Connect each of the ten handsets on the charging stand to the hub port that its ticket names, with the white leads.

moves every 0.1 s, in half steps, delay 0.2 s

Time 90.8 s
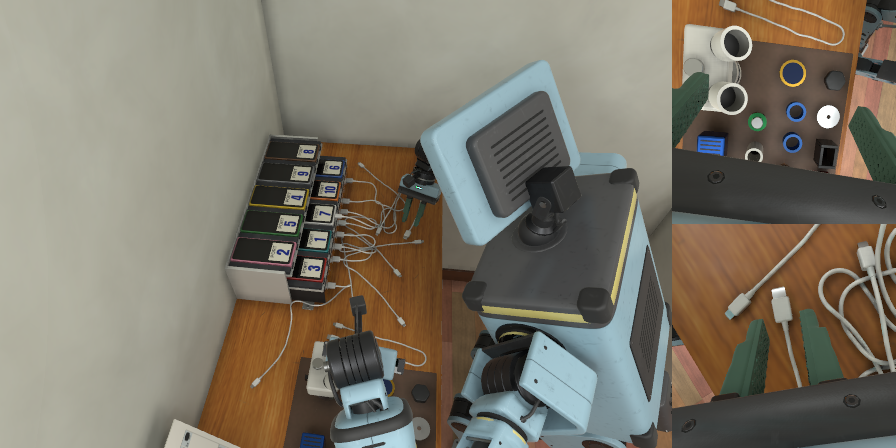C551 R541776465475587457414500551026e625730520 L505714340510591540597500476110e524707259

R498524500
R500512500
hold
hold
hold
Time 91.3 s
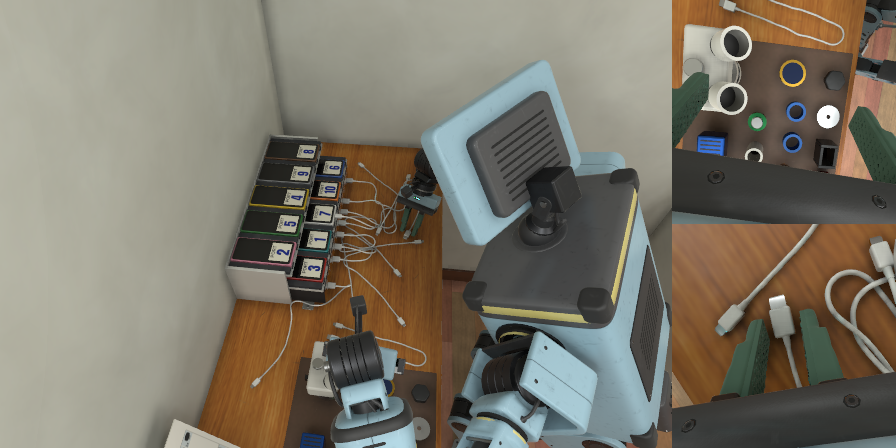C551 R541781463474586457415500552026e625732519 L506714340510591540597500476110e524707259

R500506500e496494500
R500502500502500500474
hold
R498502502500500500500
hold
R496498504500502500500
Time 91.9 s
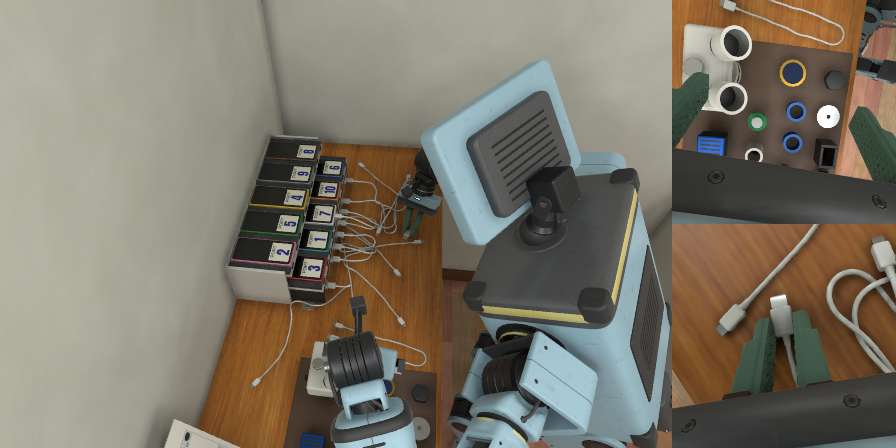C551 R541781463474587458415500552015e625731519 L506714340510591540597500476110e524707259

R491476520500516500500
R484452541500532500500
R477448561500544500500
R467456572500552502500
R456470578500556502500
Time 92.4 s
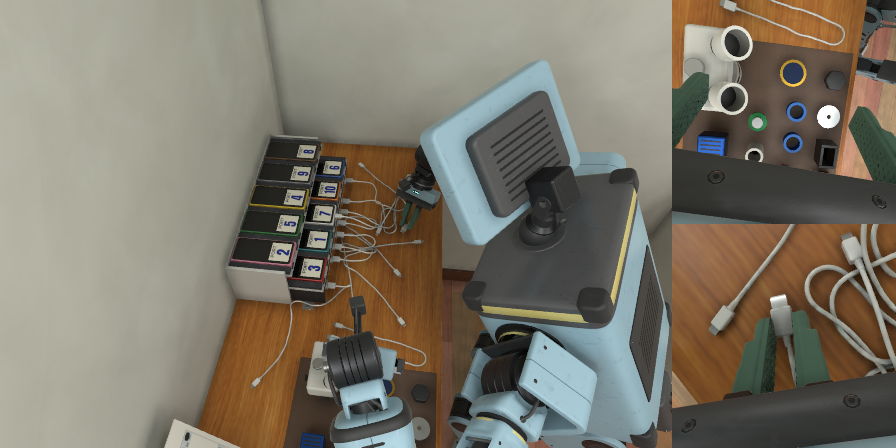C551 R539774470467587462424500566015e628727520 L505714340510591540597500476110e524707259

R448480580500558500500
R442494575500558500500
R439502571500556502500e470496499
R433512561500556502500
R430520549500556502500
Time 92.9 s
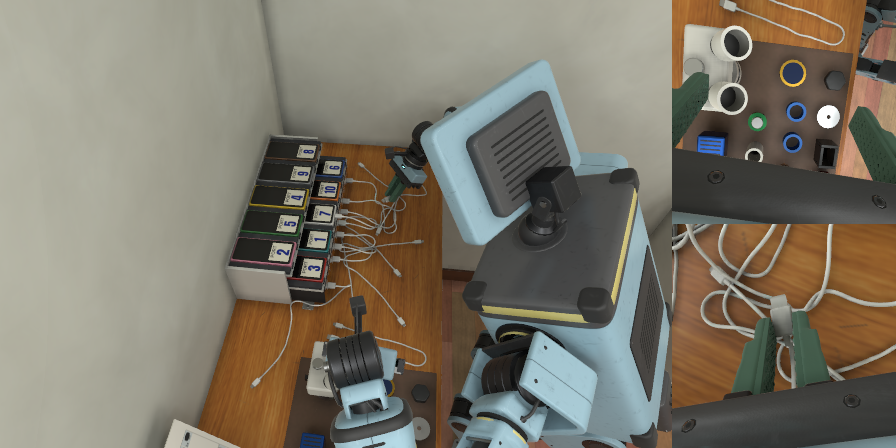C551 R525769491452586484469500595015e624726520 L506714340510591540597500476110e524707259

R430528533500550502500
R435530521502542500500
R445524511502526500500
R460512506
R480504503500502500500
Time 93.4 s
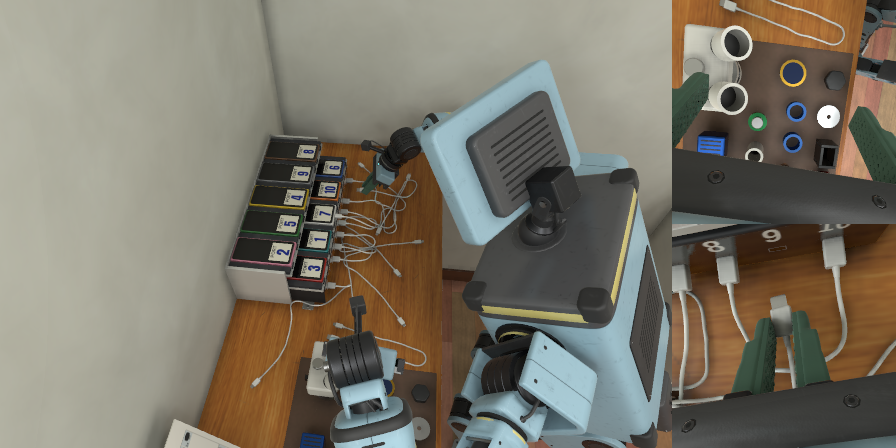C551 R507775501449586507513500599015e608730516 L505714340510591540597500476110e524707259

hold
hold
hold
R494502500
R488502501
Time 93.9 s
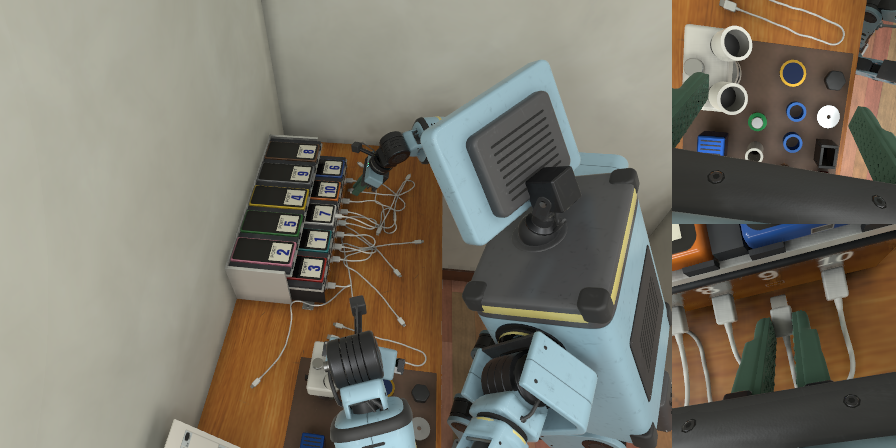C551 R504776502449586508515500599015e606730516 L506714340510591540597500476110e524707259

R484500501
R486500501
R484500503
R478500503
R474500503
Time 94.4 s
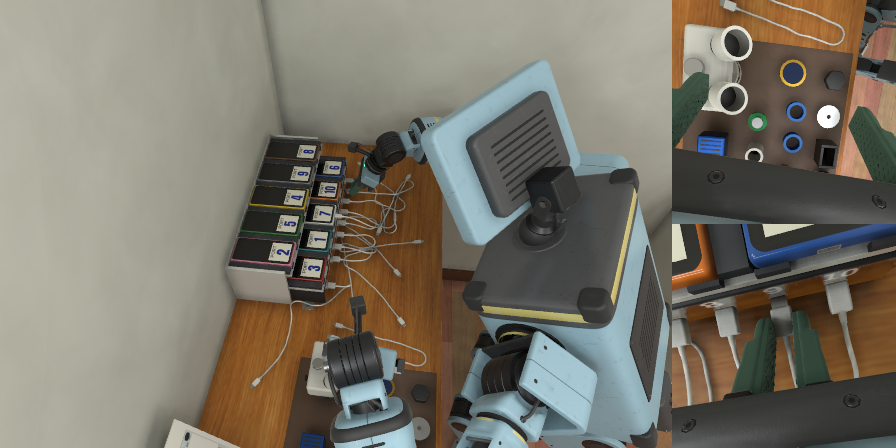C551 R501776502450586508515500599015e603731514 L506714340510591540597500476110e524707259

R472502505
hold
R480502503
hold
hold
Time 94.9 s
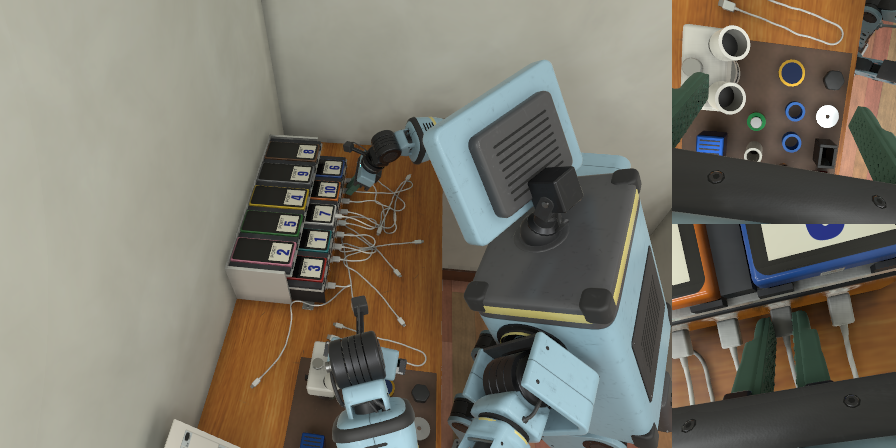C551 R499776503452587508515500599015e600731513 L506714340509591540597500476110e524707259

R488502501
R496502500502500506510
R496502500500500506507
hold
hold
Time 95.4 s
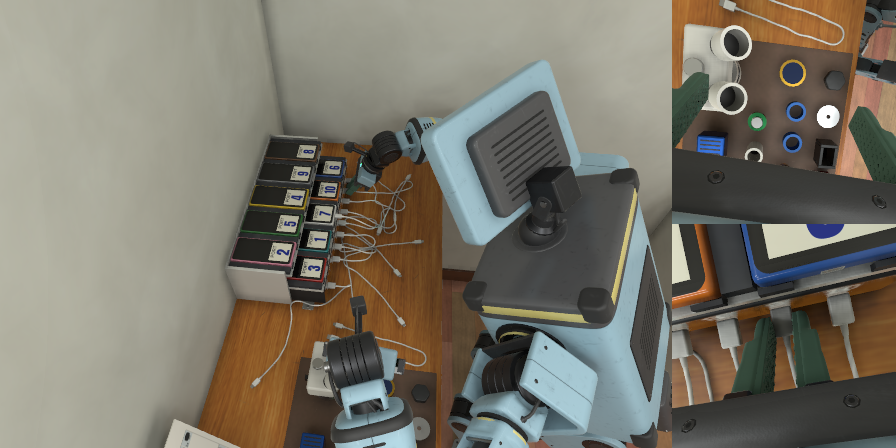C551 R499776502450586508515500599015e601731514 L506714340510591540597500476110e524707259

hold
R500500500
R504496500
R518480501500502500500e514484509
R530462503500506500500
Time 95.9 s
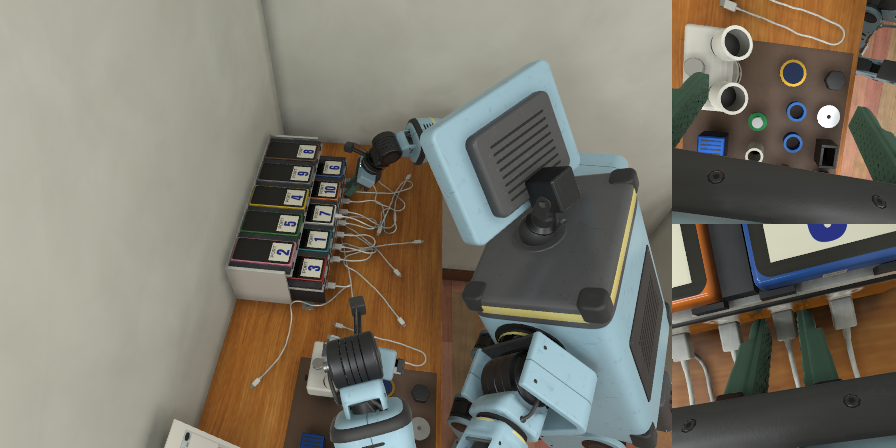C551 R498776502449586508515500599022e601731514 L506714340510591540597500476110e524707259

R529456521500516500500
R522464541500526498500
R517474555500532498500
R517488561500532498500
R519496563500532498500
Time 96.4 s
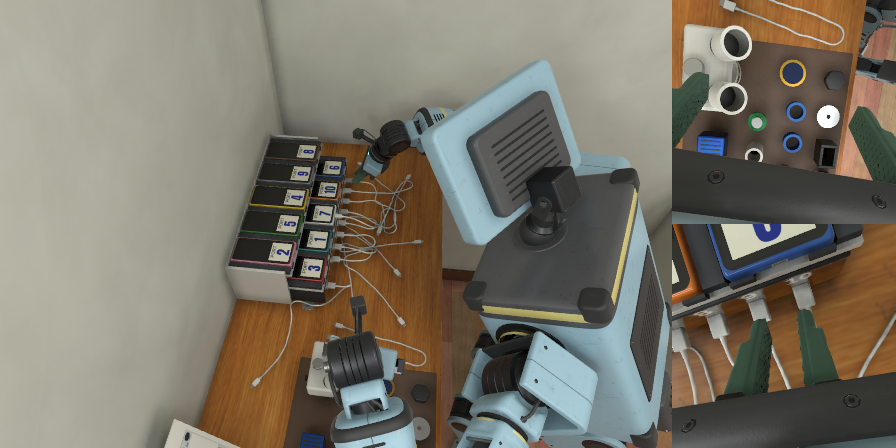C551 R505766510452586517533500594022e606726517 L506714340510591540597500476110e524707259

R519498563500534500500
R521500565500534500500e510492504
R519500565500532500500e508488504
R513500561500532500500
R505504554500534500500
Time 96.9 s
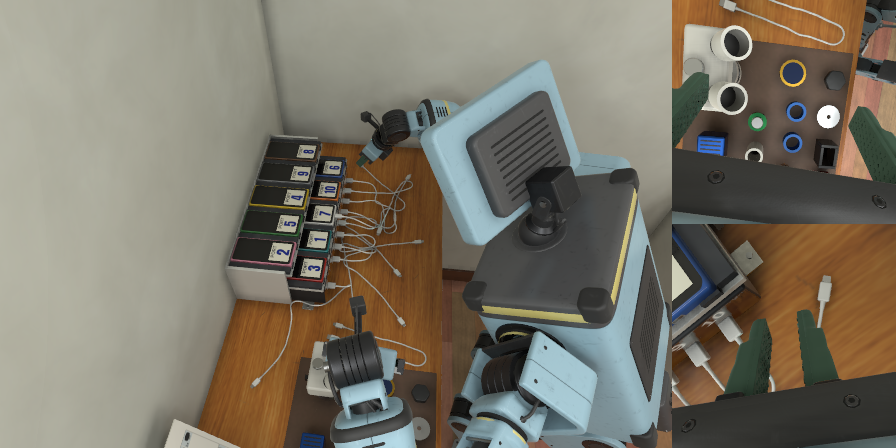C551 R510766528459586530560500580022e609724518 L506714340510591540597500476110e524707259

R492522538498534498500
R485538519498530498500
R488530505500518500500
hold
hold
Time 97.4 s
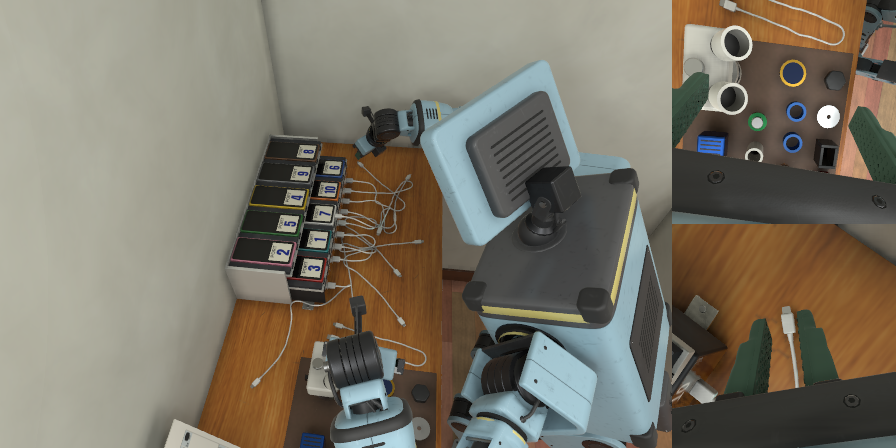C551 R509771536470587539579500561022e603727515 L505714340510591540597500476110e524707259

R500500500
R498504500
R500520498500502500500
R502538498500504500500
R502542498
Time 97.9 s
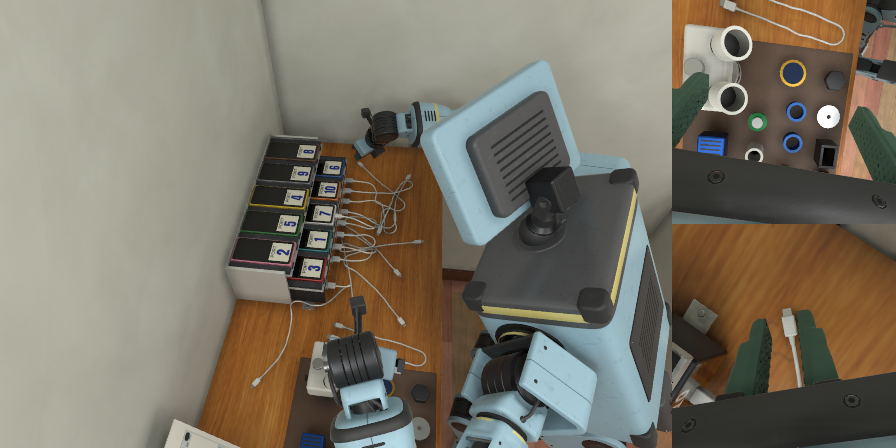C551 R509773536470587540580500560022e603727515 L505714340510591540597500476110e524707259

R500534500
R500526500
R500520500
R500512500
hold
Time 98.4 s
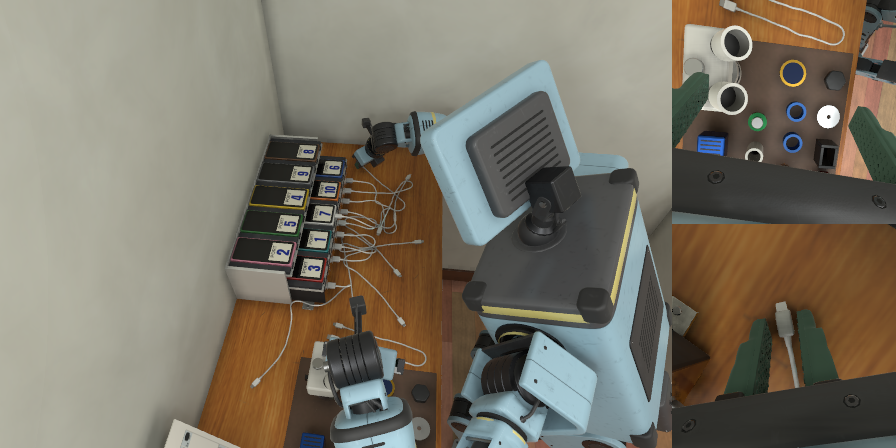C551 R509781536470587540580500559022e603731514 L506714340510591540597500476110e524707259

hold
R502502498
R502498498
R502500498
R500502500
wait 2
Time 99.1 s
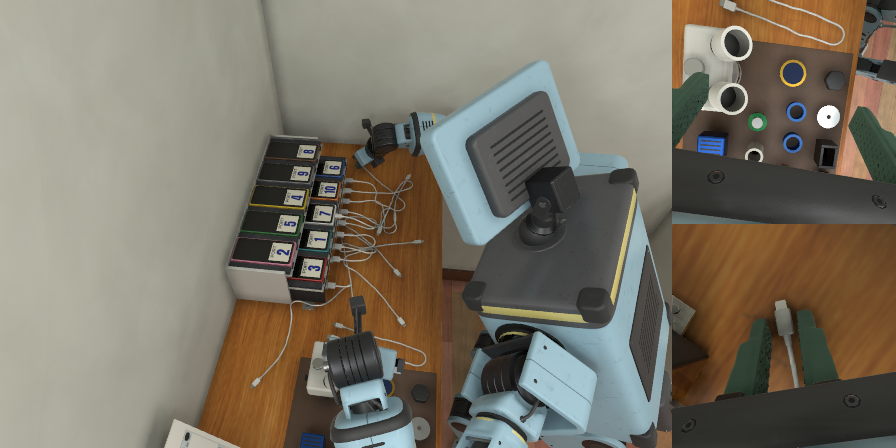C551 R510781536470587540580500559022e603731514 L506714340510591540597500476110e524707259

R500502500500502500478
hold
R500502500500500500500
hold
R500496500500498500500
R500468500500492500500
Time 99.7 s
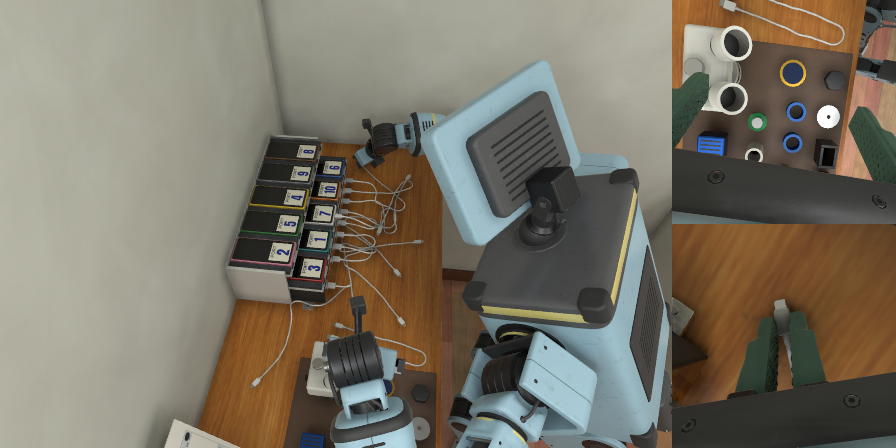C551 R510781536471587541581500559011e603731514 L506714340510591540597500476110e524707259

R500434500500486500500e512466511
R502414496500480500500e515458513
R504410494500474500500e518464511
R509424478500470500500e523470511
R510442456500468500500
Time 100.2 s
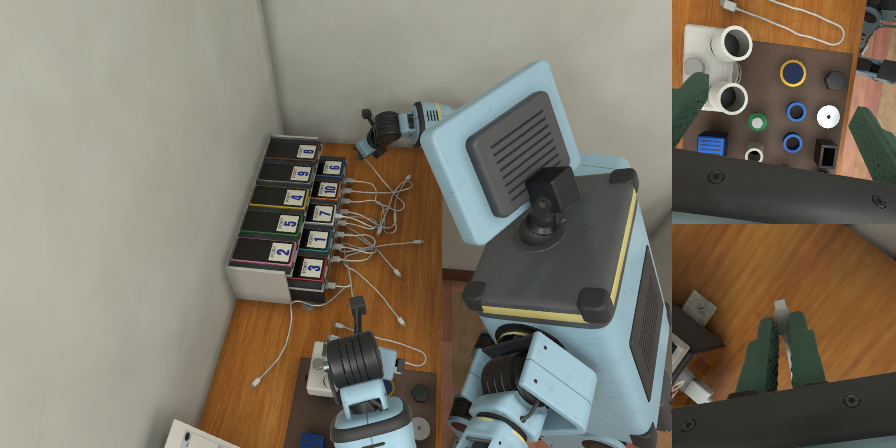C551 R510767535466586537573500569011e606724517 L506714340510591540597500476110e524707259

R499470428500466500500
R486488405500466500500
R481500395500468498500
R481502393500468498500e476500493
R481502397498468500500e472500491
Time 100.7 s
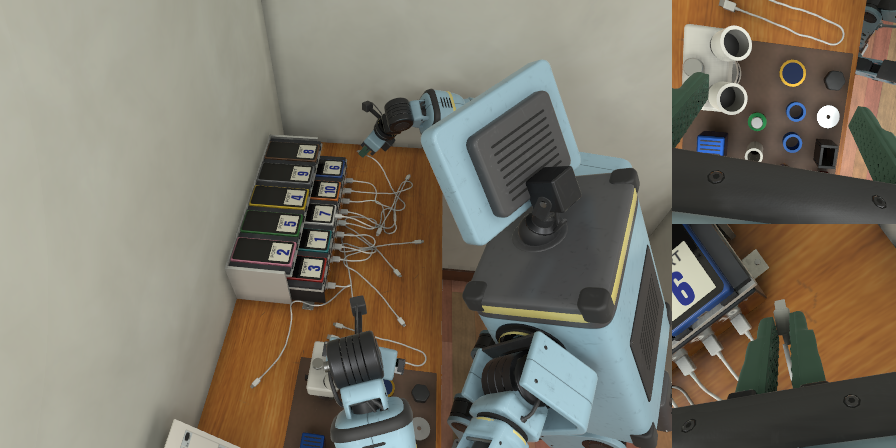C551 R509756518456586525548500588011e607722517 L506714340510591540597500476110e524707259

R481502397498468500500e471504489
R482516409500470500500e473510489
R482530423500472500500e477516489
R474526457500482500500
R469514488500492500500
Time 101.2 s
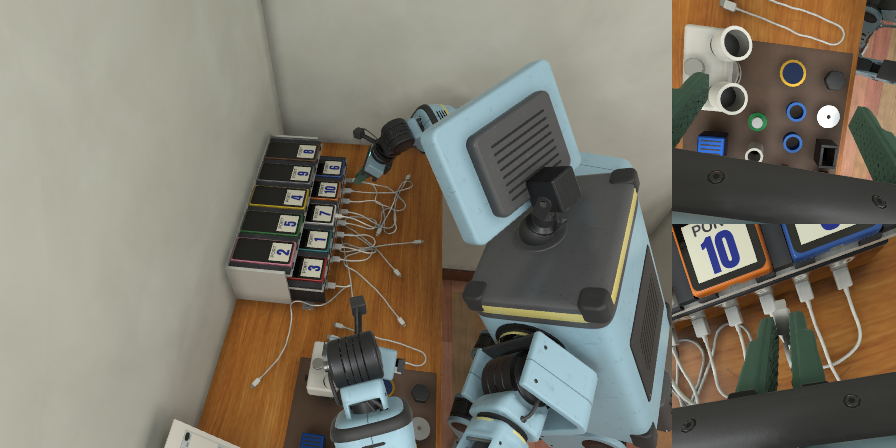C551 R504759491451587511521499598011e600724514 L506714340510591540597500476110e524707259

R478506501
R492502502
hold
hold
hold
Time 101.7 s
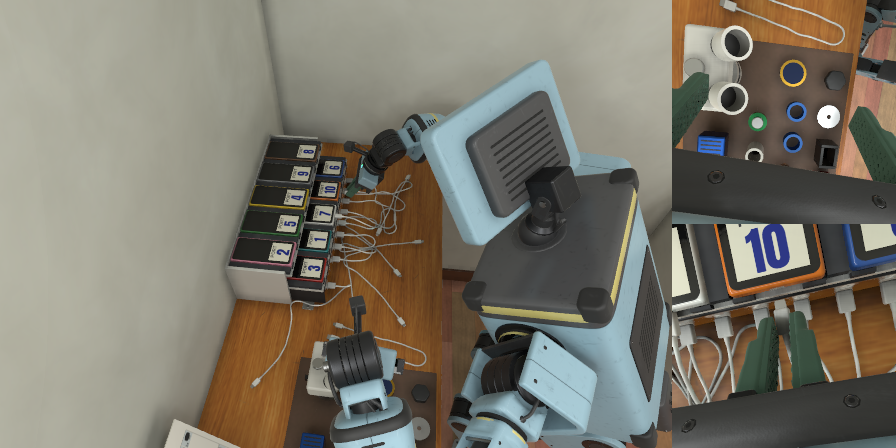C551 R499762488451587508515500599011e596725513 L506714340510591540597500476110e524707259

hold
R496498502
R490498504
R488498503
R486498501
R484498501
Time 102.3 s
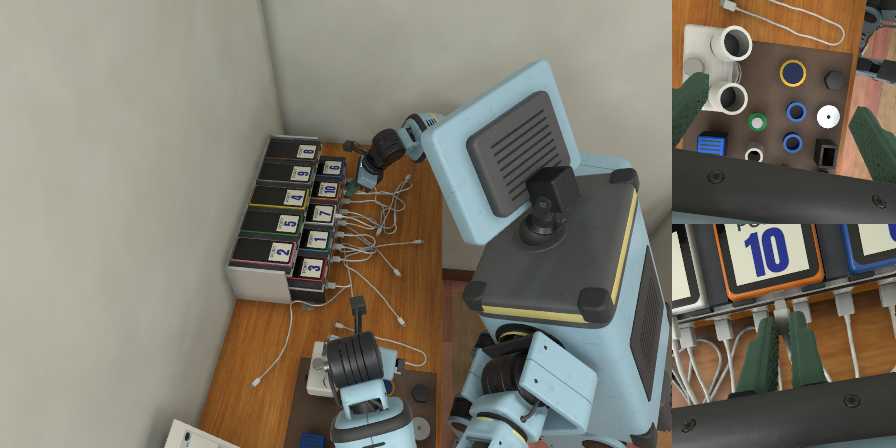C551 R498762488451587508515500599011e595725512 L506714340510591540597500476110e524707259

R484500501
R480498505
R478498505
R480500505
hold
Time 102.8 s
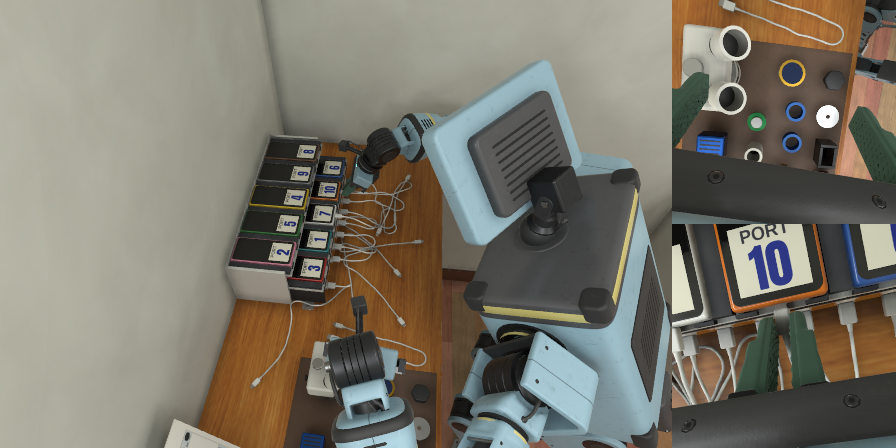C551 R495761488452588507515500599011e592724510 L506714340509591540597500476110e524707259

hold
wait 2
R492498504
R496500502500500506510
R496500502500500504507
hold
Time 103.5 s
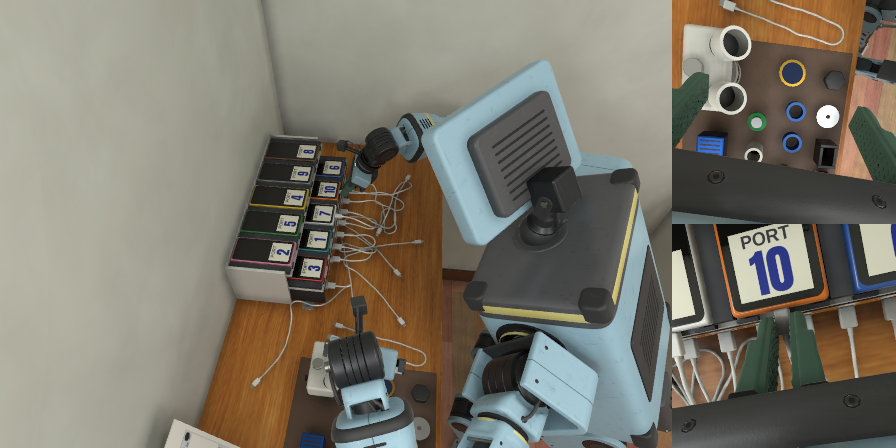C551 R495761488452587507515500599015e592725511 L506714340509591540597500476110e524707259

hold
R504496500
R518482499500494502500
R536468496500484502500
R550476496502466500500
